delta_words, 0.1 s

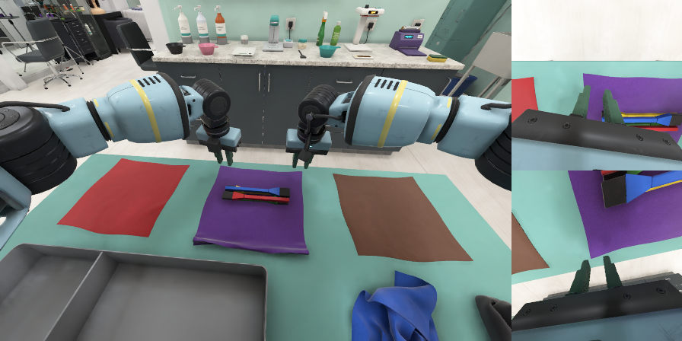R 141 396 413, 1 99 15, -100 0 10, 25. L -97 392 426, 2 99 11, 95 1 -31, 24. Base. Head 0 46. Camera 1266, 0 72 70, 100 0 0

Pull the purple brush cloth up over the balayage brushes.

R left 2 down 4 away 2 L left 4 down 6 away 11 ccw 7 tipright 1 B500500500
